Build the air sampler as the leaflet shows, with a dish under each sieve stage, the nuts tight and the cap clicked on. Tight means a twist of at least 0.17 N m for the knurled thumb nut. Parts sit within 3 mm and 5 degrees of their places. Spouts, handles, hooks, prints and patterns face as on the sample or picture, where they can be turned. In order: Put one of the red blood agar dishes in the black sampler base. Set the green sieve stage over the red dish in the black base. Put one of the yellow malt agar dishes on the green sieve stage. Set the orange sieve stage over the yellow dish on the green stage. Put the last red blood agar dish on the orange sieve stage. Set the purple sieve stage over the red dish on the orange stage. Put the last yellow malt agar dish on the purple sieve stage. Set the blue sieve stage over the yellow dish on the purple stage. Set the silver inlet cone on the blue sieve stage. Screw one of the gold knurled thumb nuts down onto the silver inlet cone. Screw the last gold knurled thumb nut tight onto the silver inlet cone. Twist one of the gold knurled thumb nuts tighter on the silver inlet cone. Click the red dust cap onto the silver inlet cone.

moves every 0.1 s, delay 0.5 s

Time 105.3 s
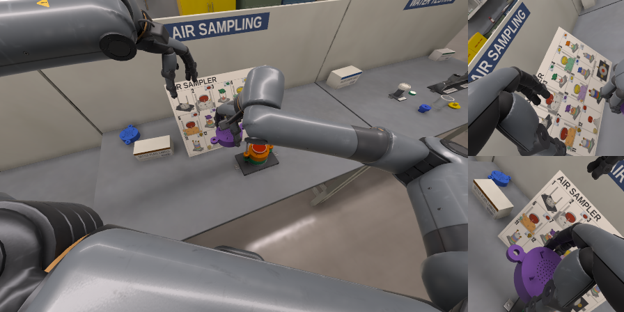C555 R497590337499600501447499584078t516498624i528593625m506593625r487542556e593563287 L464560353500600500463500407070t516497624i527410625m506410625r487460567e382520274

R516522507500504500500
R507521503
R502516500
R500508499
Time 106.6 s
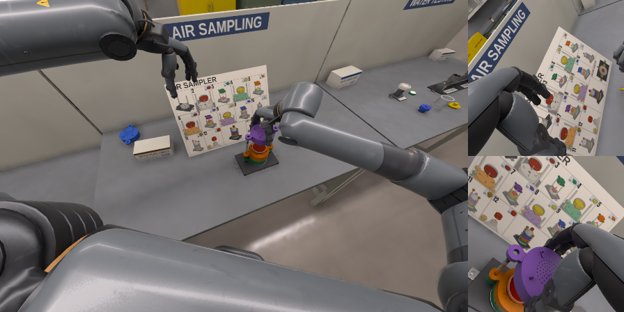C555 R524603348499600501463499593078t517498624i528593625m506593625r486543556e607568273 L464560353500600500463500407070t516497624i527410625m506410625r487460567e382520274

R500505500
R500505499
R500504499
hold
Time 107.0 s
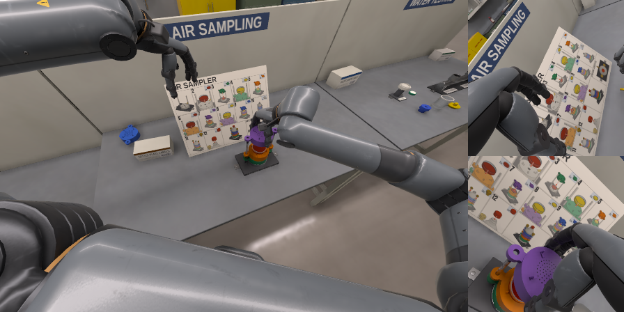C555 R523605347499600501466499594078t517498624i528593625m506593625r486543556e607569273 L464560353500600500463500407070t516497624i527410625m506410625r487460567e382520274

hold
R500506500
R500514500
R500520500
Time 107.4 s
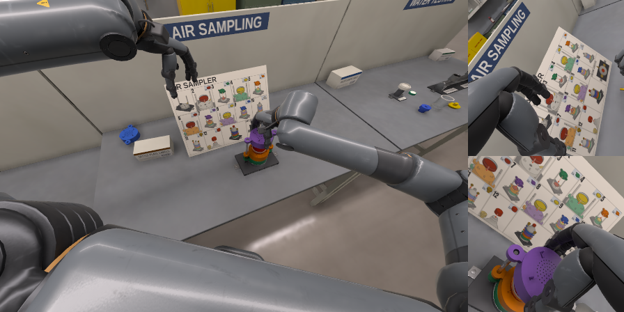C555 R523607347499600500466499594078t517498624i528593625m506593625r486543556e607570272 L464560353500600500463500407070t516497624i527410625m506410625r487460567e382520274

R500521500
R500520499
R500517499
R500512500
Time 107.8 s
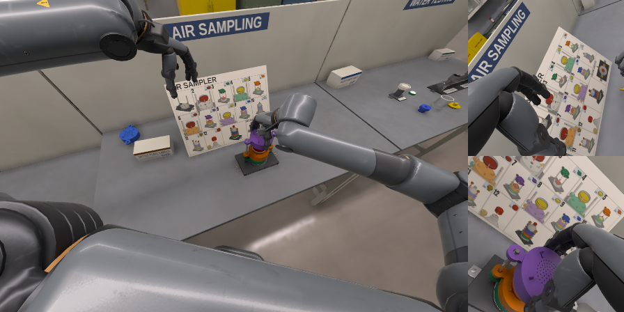C555 R523610347499600500466499594078t517498624i528593625m506593625r486543556e607571272 L464560353500600500463500407070t516497624i527410625m506410625r487460567e382520274

R500508500
hold
hold
R500500499t501515501i500492500m500491499
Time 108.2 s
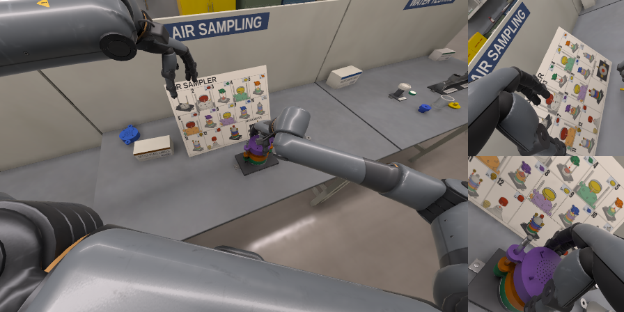C555 R523618347499600500466499594078t517498624i528593625m506593625r486543556e606575271 L464560353500600500463500407070t516497624i527410625m506410625r487460567e382520274

Rt500505501i500497500m500497500
R500499500t500499500i500501500m500501500
Rt500499500i500502500m500501500
Rt500499500i500502500m500502500
R500498500t500498500i500502500m500502500
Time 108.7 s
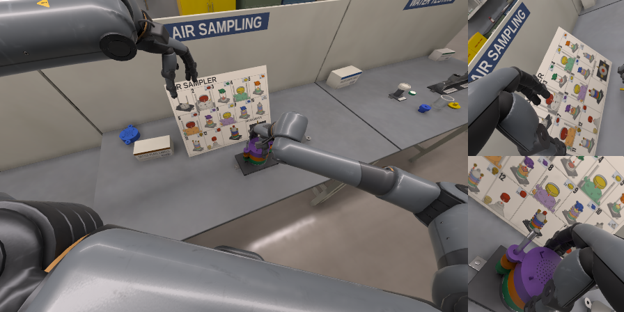C555 R523621347499600501466499594078t517498624i528592625m506593625r486543556e606577270 L464560353500600500463500407070t516497624i527410625m506410625r487460567e382520274

R500492500t500495499i501506500m500507500r500499502
R500484499t500494499i500505500m500508500r500499505
R502473499501500499500t501496499i500504500r500499505e504485504
R507465499502499498500i500503500r500499505e508480502
R520463497505498497500i500503499r500499505e516478491
R534469495509496495500r500499505
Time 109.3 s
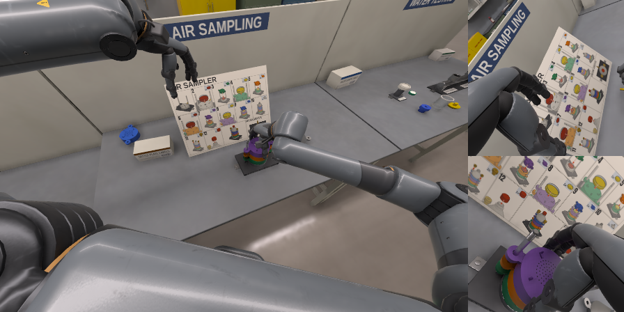C555 R523621348499600501466499594085t516495623i528596625m506596625r486543556e606577270 L464560353500600500463500407070t516497624i527410625m506410625r487460567e382520274

R546481493512494492500
R553493492514494492500
R555500492515495492500
R555501492515495492500
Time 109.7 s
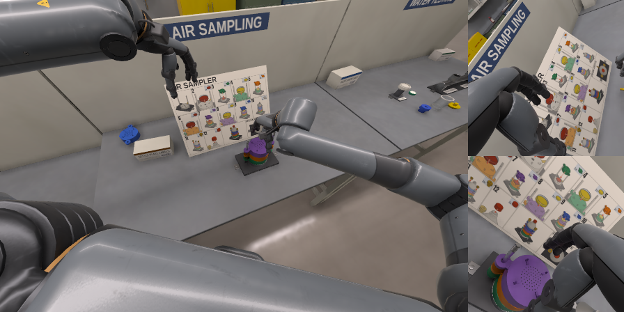C555 R526608347501600503465497594096t517490622i529603625m506604625r487541562e608571271 L464560353500600500463500407070t516497624i527410625m506410625r487460567e383520274

R554501492515495493500
R554501492516496494500
R554501492515496494500
R554502493514495494500e501476459
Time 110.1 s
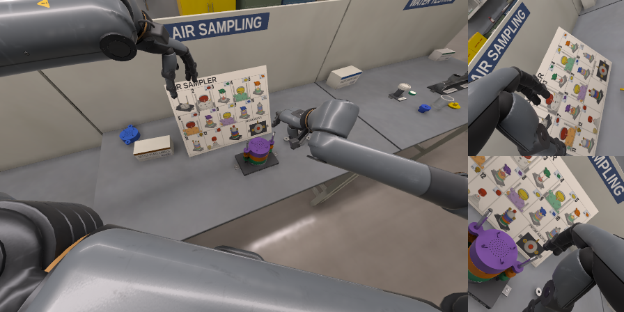C555 R546601345511597523457484589095t517490622i528599626m506604625r487541566e619563256 L464560353500600500463500407070t516497624i527410625m506410625r487460567e382520274

R554504494510492495500e498482467
R552506494504488495500
R547506495499485495500
R540506496496484495500
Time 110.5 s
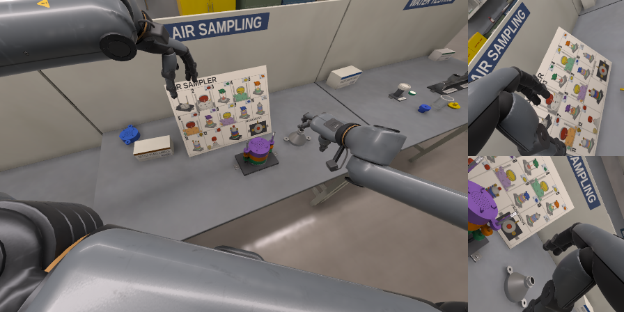C555 R570601342518587546449469580095t517490622i528599626m506604625r487541567e626554232 L464560353500600500463500407070t516497624i527410625m506410625r487460567e382520274

R535505497494484494500
R533504497494483493500
R533504497494483493500
R533505496494484494500
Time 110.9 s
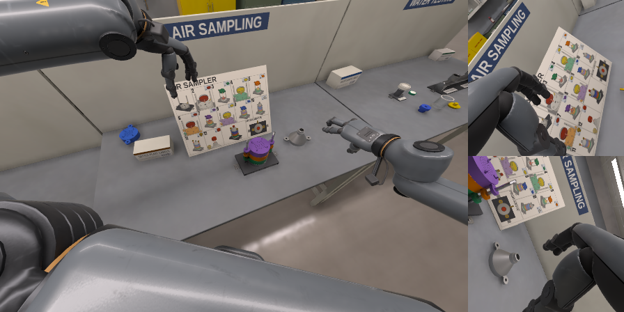C555 R593602340517580558435465567095t517490622i528599626m506604625r487541567e626547216 L464560353500600500463500407070t516497624i527410625m506410625r487460567e382520274

R532505496495484493500
R532505496496484493500
R530504497496484493500
R527504497496485493500
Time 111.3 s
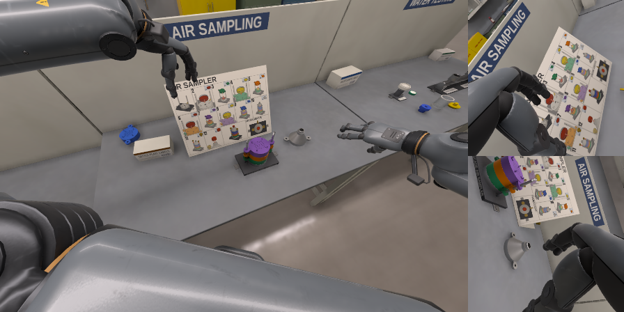C555 R608604338511583555417477550095t517490622i528599626m506604625r487541567e626544217 L464560353500600500463500407070t516497624i527410625m506410625r487460567e382520274

R523504497497488494500
R519503498498491495500
R514501498499493496500
R509501498499495497500
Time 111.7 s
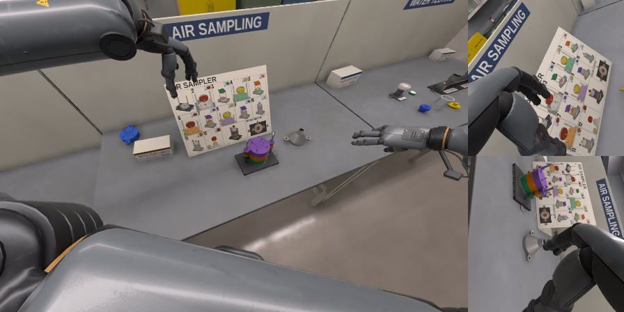C555 R622607336506585552405489530095t517490622i528599626m506604625r487541567e626548223 L464560353500600501463500407070t516497624i527410625m506410625r487460567e382520274

R504501499
hold
R500500500500500500500
hold
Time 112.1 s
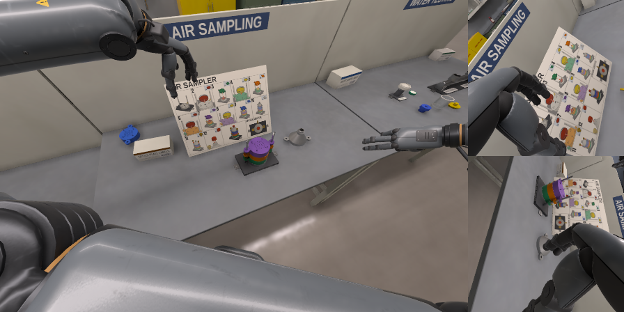C555 R632608335505587550401498513095t517490622i528599626m506604625r487541567e626552231 L464560353500600500463500407070t516497624i527410625m506410625r487460567e382520274

B501500501
B507500507
B518500520
R499500503 B530501536
R499502507 L499503506 B541502549
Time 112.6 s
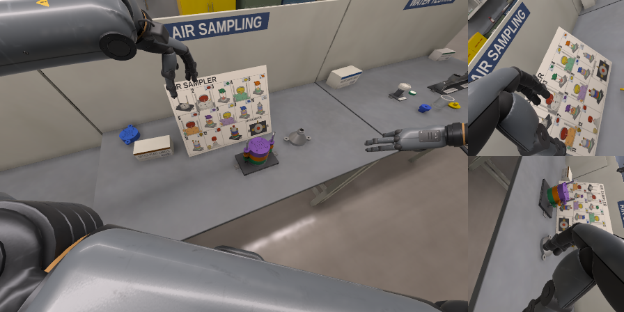C555 R633609335504587549400500509095t517490622i528600626m506604625r487541567e626553233 L464560353500600500463500407070t516497624i527410625m506410625r487460567e382520274

B551503559
R498501504 L497502505 B558503564
R498500502 L498501502 B562504569
B563504570
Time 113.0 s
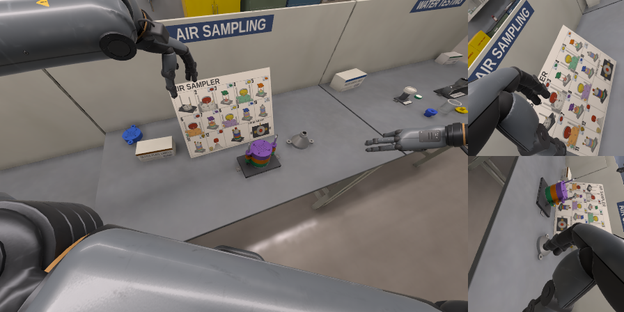C554 R633608335504586550400500510095t517490622i528600626m506604625r487541567e626553231 L464559353500600501463501407070t516497624i527410625m506410625r487460567e383520276

B561504569
B557504563
B551503557
B543502546
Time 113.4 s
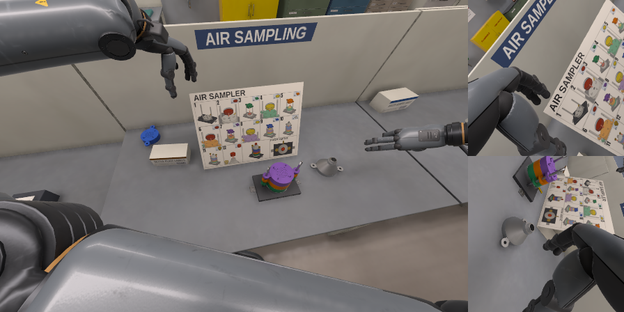C555 R633609335504587549400500509095t517490622i528600625m506604625r487541567e625553226 L463560353500600500463500407070t516497624i527410625m506410625r487460567e383520273

R500498496 B532501533
B519501521
R501498495 L501497495 B507501508
R501498494 L501497495
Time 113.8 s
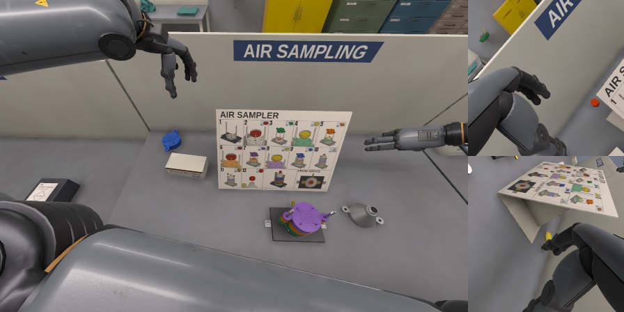C555 R633609335504587549400500509095t517490622i528600625m506604625r487541567e626553226 L463560353500600500463500407070t516497624i527410625m506410625r487460567e383520273

hold
hold
hold
hold
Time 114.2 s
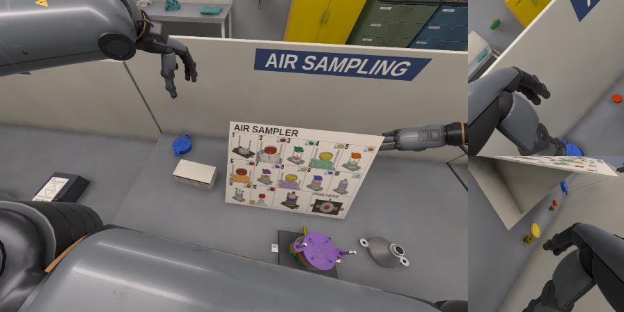C555 R633609335504587549400500509095t517490622i528600625m506604625r487541567e626553231 L463560353500600500463500407070t516497624i527410625m506410625r487460567e382520272

hold
hold
hold
hold
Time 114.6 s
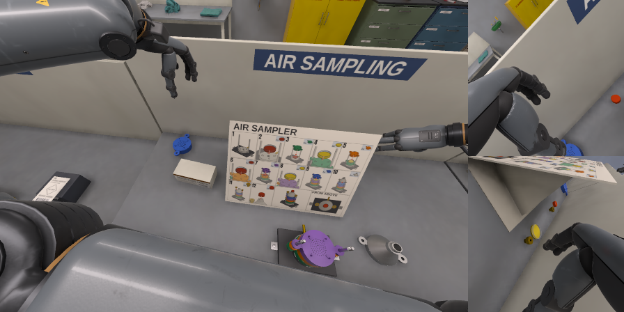C554 R633609335505587550400500510095t517490622i528600625m506604625r487541567e626553233 L463559353500600501463501407070t516497624i527410625m506410625r487460567e382520274

R494505503499498500500t500508501i500499499m500497500 B500500500
R488510506498496500500t500510501i500498499m500491500
R481515509496494500500m500490500
R475519512495491500500m500495500
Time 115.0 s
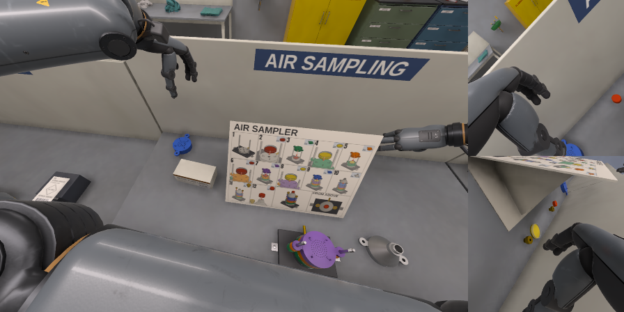C555 R633609335504587549400500510095t517490622i528600625m506604625r487541567e626553233 L463560353500600500463500407070t516497624i527410625m506410625r487460567e382520274

R468525514495489500500i500498499m500497500
R463528517494488500500t499502500i500499500m500499500
R460527517494489499500t499500500i500496500
R457524517495490499500m500499500
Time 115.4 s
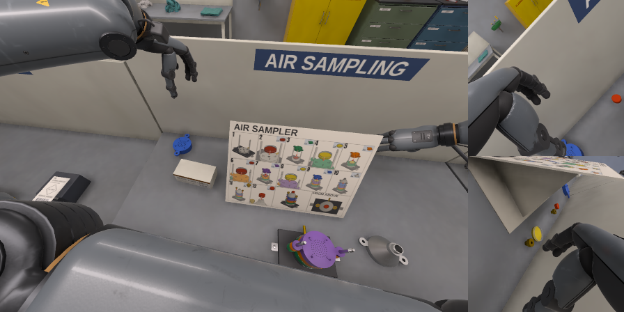C555 R630612336502588548400500506083t517498623i528597626m506598625r487541567e626554234 L463560353500600500463500407070t516497624i527410625m506410625r487460567e382520274

R454519516496493500500
R452513515498496500500
R455509512
R458506511
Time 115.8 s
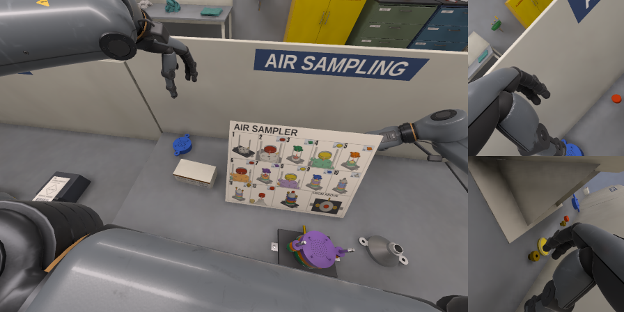C555 R615623343495592540401499489078t517501623i528596625m506594625r487541567e623561246 L463560353500600501463500407070t516497624i527410625m506410625r487460567e382520274

R465505509500500500500
R472505507
R479505505
R487505503
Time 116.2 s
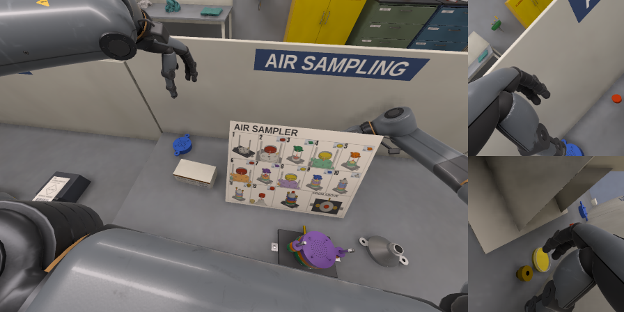C555 R595630350492593535402500480077t516500623i528593625m506593625r487541567e618567257 L463560353500600500463500407070t516497624i527410625m506410625r487460567e382520274

R494503502
hold
hold
hold
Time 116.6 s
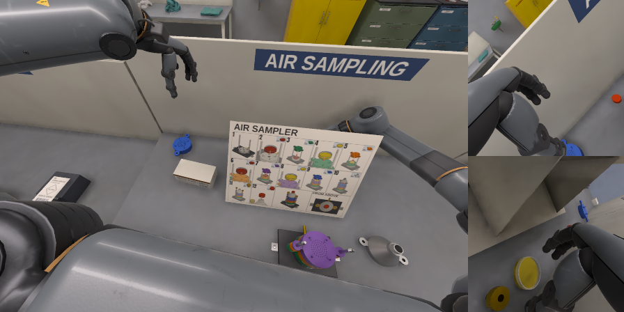C555 R581633353493594534402500480077t516500623i528593625m506593625r487541567e615569261 L463560353500600500463500407070t516497624i527410625m506410625r487460567e382520274

R500505499
R500511500
R500515500
R500517500
R500515500
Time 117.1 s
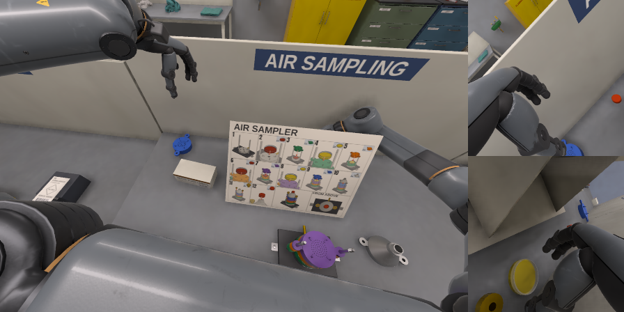C555 R578634354492593535402500480077t516500623i528593625m506593625r487541567e614570263 L463560353500600500463500407070t516497624i527410625m506410625r487460567e382520274

R500510500
R500505500
hold
R500501500
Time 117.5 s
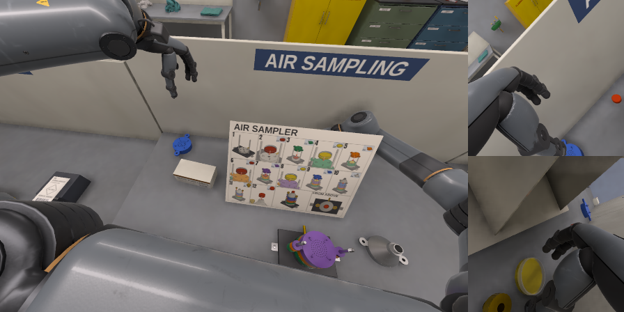C555 R578639354492593535402499480077t516500623i528593625m506593625r487541567e613572263 L463560353500600500463500407070t516497624i527410625m506410625r487460567e382520274

hold
Rt500504500i500496500m500497500
Rt500506500i499494500m500495500
Rt500506500m500495500
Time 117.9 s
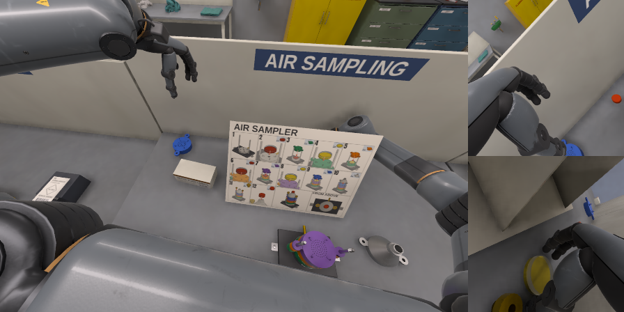C555 R578643354492593535402499480077t516500623i528593624m506593625r487541567e612574264 L463560353500600500463500407070t516497624i527410625m506410625r487460567e382520274

Rt500506500i499493500m500495500
Rt500506500i499493500m500495500
Rt500505500i499493500m500495500
Rt500505500i499494500m500495500
Rt500504500i499494500m500495500
Rt500504500i499494500m500495500
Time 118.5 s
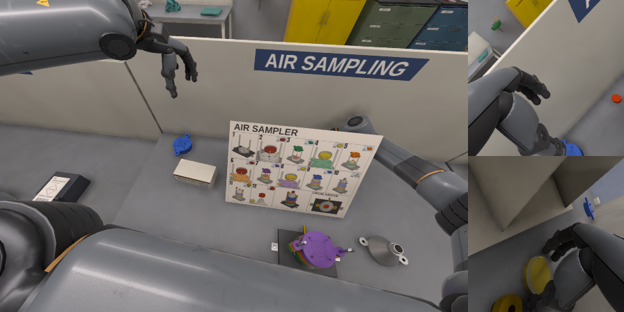C555 R578643354492593535402499480067t517505623i527590624m506588625r487541567e612574264 L463560353500600500463500407070t516497624i527410625m506410625r487460567e383520274

Rt500499500m500495500
Rt500502500i500499500m500499499
Rt501507500i500498500m500499499r500500499
Rt501512499i500497500m500498499r500500497
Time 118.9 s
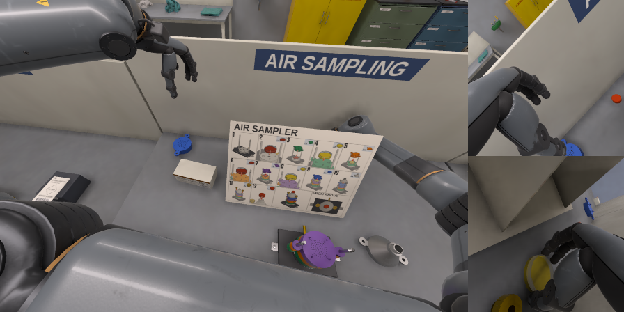C555 R578642354492593535402499480055t517511623i527584624m506582625r487541567e612574264 L463560353500600500463500407070t516497624i527410625m506410625r487460567e383520274

Rt501512499i500496500m500496499
R500500500i500494500m500495499r500500497
R500493500i499493500m500494499r500500497
R502484500
R510475498t501510499i499492499m500497500r500500497
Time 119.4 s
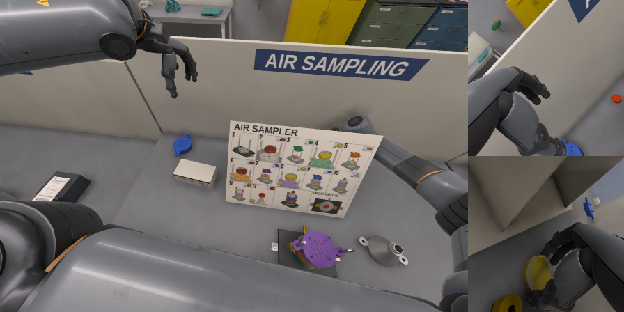C555 R578642354492593535402499480052t517512623i527582624m506580624r487541566e612574264 L463560353500600500463500407070t516497624i527410625m506410625r487460567e382520274

R520471494
R534475490r500500497
R545482488
R550487485
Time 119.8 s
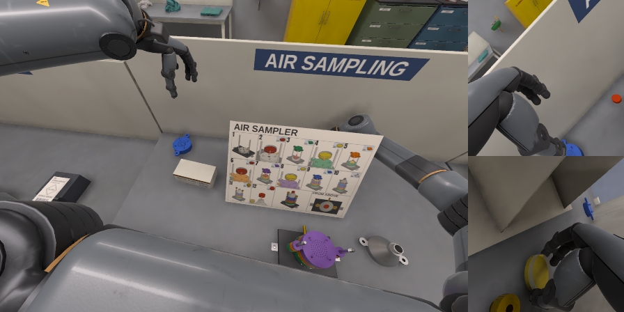C555 R579641354492594535402500480049t517514623i527582625m506578624r487541562e612574263 L463560353500600500463500407070t516497624i527410625m506410625r487460567e382520274

R550487484t501511499r500501498
R548485481
R546483478
R542482477
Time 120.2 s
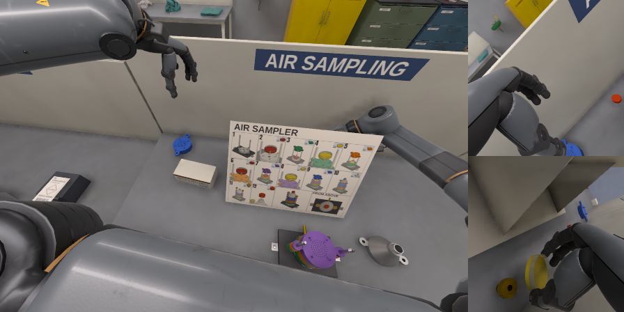C555 R590630351493593535402500480049t516514623i527582624m506577624r487541559e616568260 L464560353500600500463500407070t516497624i527410625m506410625r487460567e383520274

R537482478
R530484481r500501500
R524487485
R518490489
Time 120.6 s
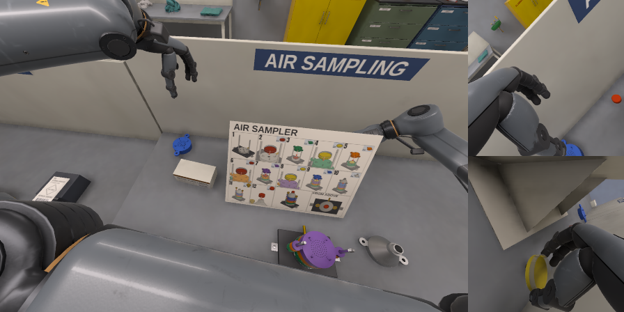C555 R611624343492593535402499480049t516514623i527582624m506577624r487542557e620564253 L463560353500600500463500407070t516497624i527410625m506410625r487460567e382520274

R512493493
R506496496
hold
R500500500
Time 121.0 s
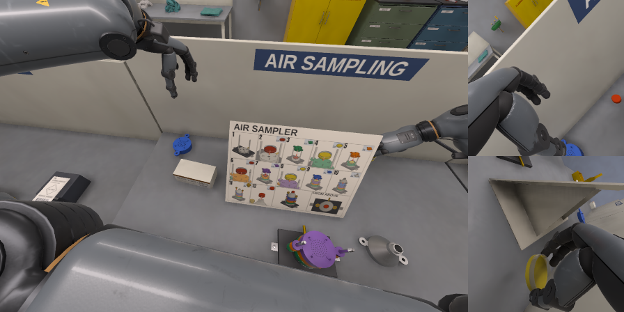C555 R626616334492593535402500480049t516514623i527582624m506577624r487542557e623559248 L463560353500600500463500407070t516497624i527410625m506410625r487460567e382520274

hold
hold
B494500495
B482500485
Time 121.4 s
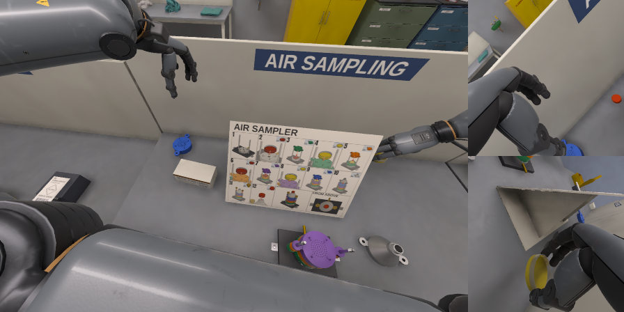C555 R631614331492593535402500480049t516514623i527582624m506577624r486543557e624557246 L463560353500600500463500407070t516497624i527410625m506410625r487460567e382520274

B469501474
R501497493 B459501465
L501496492 B450502459
R500498496 B442502454
B437503450
L499500500 B436503449
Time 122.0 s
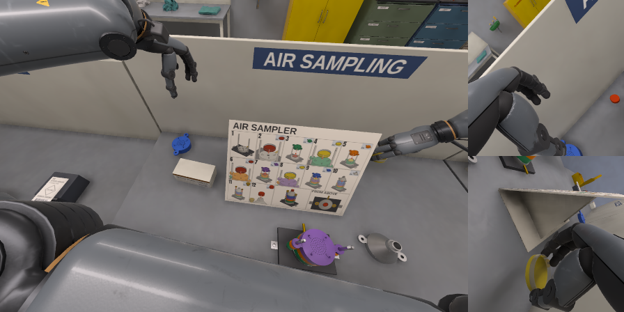C555 R631615331492594534402500480049t516514623i527582624m506577624r486543557e624557244 L463560353500600500463500407070t516497624i527410625m506410625r487460567e382520272

B437503450
B441503453
B446502457
B454502464
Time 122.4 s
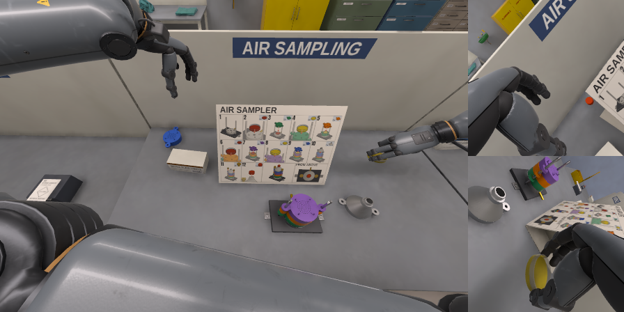C555 R631614331492594534402500480049t516514623i527582624m506577624r486543557e623557246 L464560353500600500463500407070t516497624i527410625m506410625r487460567e382520274

L498502503 B464501473
B476501481
R499501505t503511499m500498500 L498502504 B489500492
hold
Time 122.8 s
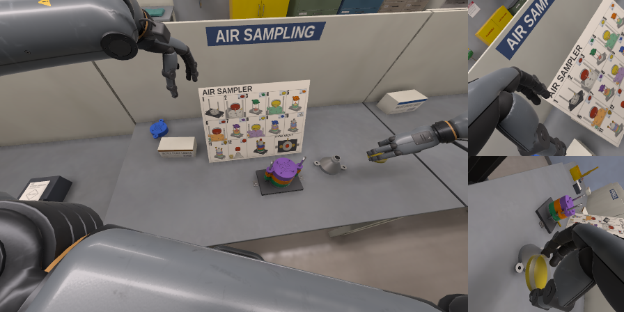C554 R631614331492593535402500480049t516514623i527582624m506577624r486543557e623557247 L464559353500600501463500407070t516497624i527410625m506410625r487460567e382520275

L500502505
hold
hold
hold
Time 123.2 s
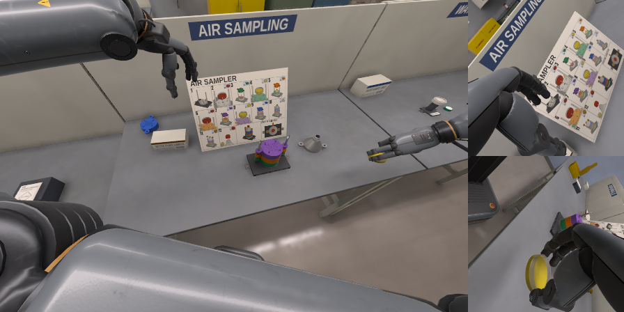C554 R631614332492593535402500480049t516514623i527582624m506577624r486543557e624557247 L464559353500600501463501407070t516497624i527410625m506410625r487460567e383520275

hold
hold
Rt500511499
hold
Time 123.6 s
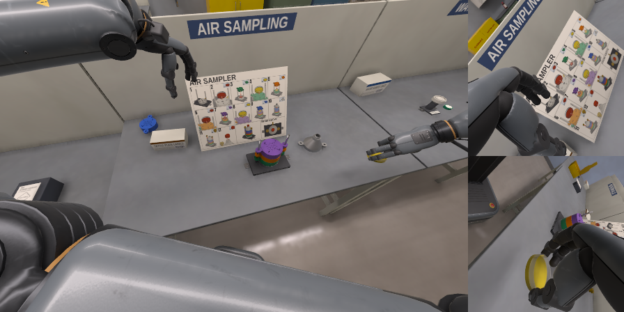C555 R631614331492594534402500480049t518514623i527582624m506577624r486543557e624557245 L463560353500600500463500407070t516497624i527410625m506410625r487460567e382520273

hold
R498498500501502501500
R495497501501504501500
R491496503502507502500
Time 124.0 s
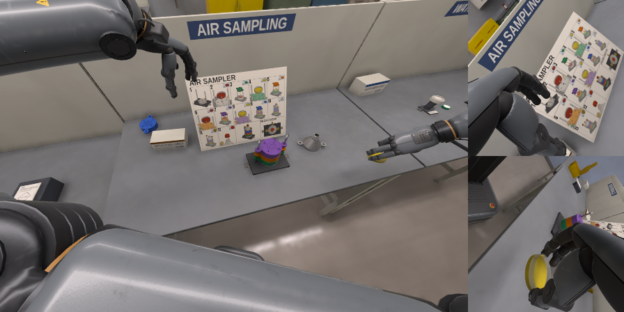C555 R631614332493593535402500480049t518514623i527582624m506577624r486543557e624557246 L463559353500600501463500407070t516497624i527410625m506410625r487460567e382520274

R487495504503510504500
R484493505504512504500
R482491506504514504500
R480490507505516505500
